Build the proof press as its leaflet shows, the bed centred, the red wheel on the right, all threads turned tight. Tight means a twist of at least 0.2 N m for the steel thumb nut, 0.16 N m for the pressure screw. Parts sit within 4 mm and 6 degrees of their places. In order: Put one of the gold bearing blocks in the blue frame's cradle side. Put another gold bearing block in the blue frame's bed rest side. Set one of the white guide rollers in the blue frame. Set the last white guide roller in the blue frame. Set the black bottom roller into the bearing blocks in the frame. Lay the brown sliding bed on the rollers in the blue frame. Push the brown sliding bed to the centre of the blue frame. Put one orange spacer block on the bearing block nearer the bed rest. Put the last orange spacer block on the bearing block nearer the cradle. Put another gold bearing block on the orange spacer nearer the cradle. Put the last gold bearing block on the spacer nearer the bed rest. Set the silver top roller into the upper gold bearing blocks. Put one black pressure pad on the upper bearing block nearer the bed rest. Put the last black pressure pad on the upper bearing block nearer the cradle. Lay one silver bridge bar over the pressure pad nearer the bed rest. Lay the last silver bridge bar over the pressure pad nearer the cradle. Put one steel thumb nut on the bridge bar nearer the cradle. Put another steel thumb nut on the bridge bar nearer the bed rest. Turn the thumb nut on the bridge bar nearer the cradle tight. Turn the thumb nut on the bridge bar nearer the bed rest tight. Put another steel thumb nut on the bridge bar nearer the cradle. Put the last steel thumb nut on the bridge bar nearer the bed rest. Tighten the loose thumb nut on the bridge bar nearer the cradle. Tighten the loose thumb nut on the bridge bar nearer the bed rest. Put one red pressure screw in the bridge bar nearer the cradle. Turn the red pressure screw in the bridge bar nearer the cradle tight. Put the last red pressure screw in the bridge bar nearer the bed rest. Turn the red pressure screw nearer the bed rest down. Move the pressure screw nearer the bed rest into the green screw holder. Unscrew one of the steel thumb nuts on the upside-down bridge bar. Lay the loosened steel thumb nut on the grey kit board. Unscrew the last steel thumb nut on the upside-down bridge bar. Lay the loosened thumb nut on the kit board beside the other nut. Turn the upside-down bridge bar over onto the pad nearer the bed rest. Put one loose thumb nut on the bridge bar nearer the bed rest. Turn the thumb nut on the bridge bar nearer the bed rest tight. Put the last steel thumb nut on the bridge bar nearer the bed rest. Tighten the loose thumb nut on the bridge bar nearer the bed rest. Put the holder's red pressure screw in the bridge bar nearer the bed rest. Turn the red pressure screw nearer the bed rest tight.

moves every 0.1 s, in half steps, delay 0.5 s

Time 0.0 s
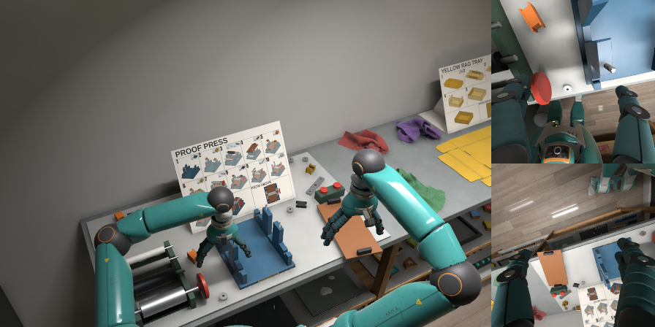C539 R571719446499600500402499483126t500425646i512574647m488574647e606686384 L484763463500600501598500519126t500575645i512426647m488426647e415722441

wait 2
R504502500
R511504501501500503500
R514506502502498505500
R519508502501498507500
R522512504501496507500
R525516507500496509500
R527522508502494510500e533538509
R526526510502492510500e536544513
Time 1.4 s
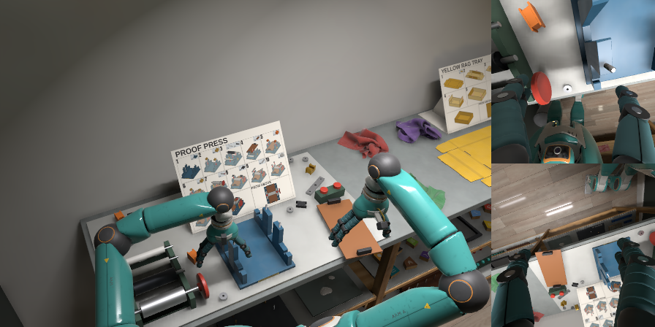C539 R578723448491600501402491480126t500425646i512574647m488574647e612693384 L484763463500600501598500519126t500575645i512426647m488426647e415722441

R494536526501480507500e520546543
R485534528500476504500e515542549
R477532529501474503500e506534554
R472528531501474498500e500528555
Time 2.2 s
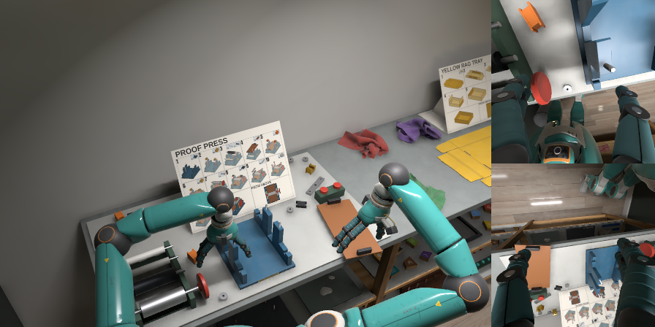C539 R579739457478598497414479453126t500425646i512574647m488574647e624714400 L484763463500600501598500519126t500575645i512426647m488426647e415722441

R464504520507476490500e480492542
R465500519507476490500e479490539
R468500516505480489500e479488534
R474498512505484489500e482484525
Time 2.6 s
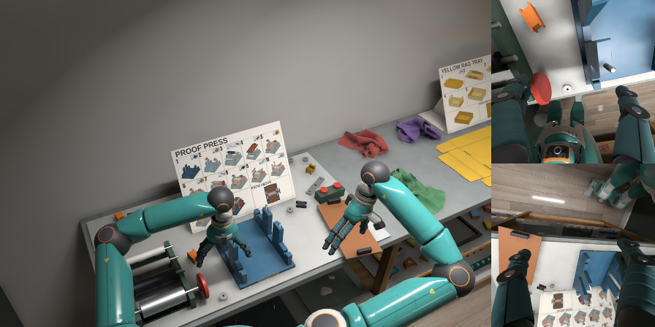C539 R572743463482598495424483438126t500425646i512574647m488574647e623717410 L484763463500600501598500519126t500575645i512426647m488426647e415721441

R478494509505486489500e481482522
R481494507504488491500e486486516
R487496505503492493500
R492498503502494496500
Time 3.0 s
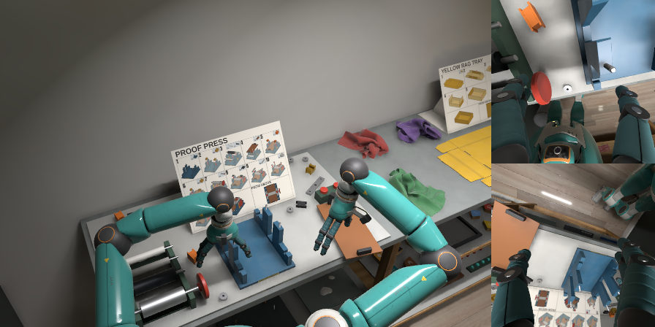C539 R564744467491599496436491424126t500425646i512574647m488574647e619716420 L484763463500600501598500519126t500575645i512426647m488426647e415721441

R495498502503496499500
hold
R500500500500500500500
hold
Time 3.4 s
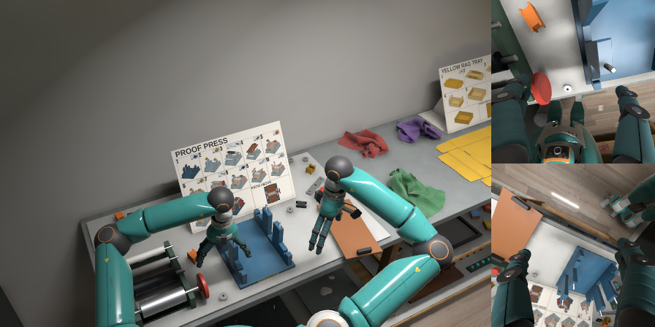C539 R560743469499600499443498418126t500425646i512574647m488574647e614713425 L484763463500600501598500519126t500575645i512426647m488426647e415721441

hold
L467502495500496500500t500495500i500505500m500505500e463484485
L429504491500490500500t500488500i500512500m500512500e430478471
L400506488500486500500t500488500i500512500m500512500
L383510485498484499500t500490500i500511500m500511500
L379508485500482500500t500493500i500511500m500511500
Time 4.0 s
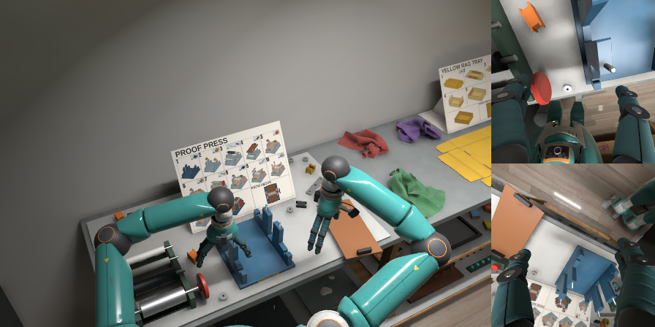C539 R559742469500600500445500416126t500425646i512574647m488574647e613712426 L484763463500600500598500519126t500575645i512426647m488426647e415721441

L380508483499482502500t500495500i500511500m500511500
L380508483497484501500t500495500i500511500m500511500
L379510485498484499500t500494500i500511500m500511500
L377510493500482500500t500492500i500511500m500511500e427502417
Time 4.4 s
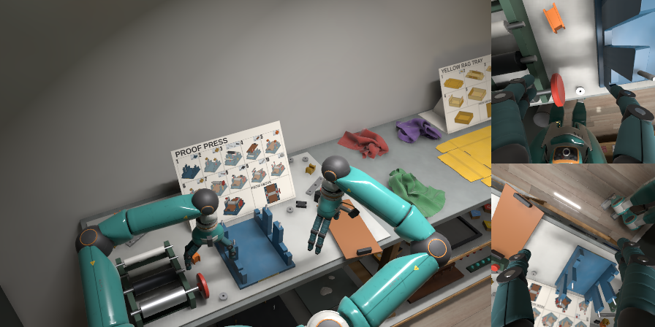C539 R559743469500600500445500416126t500425646i512574647m488574647e613712426 L471764461500600501597500525111t500565646i512437647m488437647e402719436

L378510504499482502500t500492500i500511500m500511500
L385510528499480502500t500491500i500512500m500512500
L394512552499480502500t500491500i500512500m500512500
L410512577499480502500t500491500i500506500m500506500
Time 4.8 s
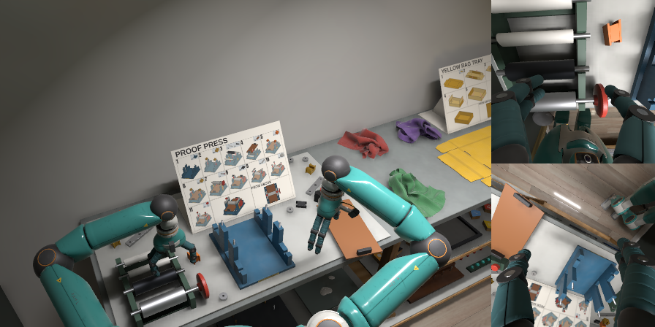C539 R559742469500600500445500416126t500425646i512574647m488574647e613712426 L444766458500600500593500537091t500557646i512449647m488449647e380722422

L424512595500480500500t500491500i500506500m500506500
L437514605502482501500t500489500
L446514609501484503500t500496500i500501500m500501500e546506562
L454510602501484503500t500492498i500508498m500508498
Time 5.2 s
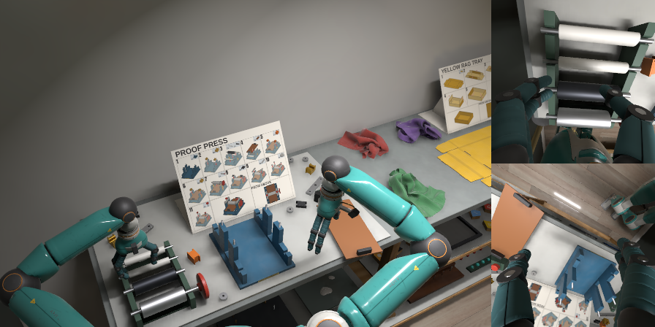C539 R559742469500600500445500416126t500425646i512574647m488574647e613712426 L417768459501600500586500550069t500548646i512462647m488462647e367724406

L459508596501486503500t500496500i500501500m500501500
L467516579501488503500t500493499i500505499m500505499e561498558
L477528558504492502500t500487497i500508498m500508498
L486524533504496502500t500499500i500498500m500498500
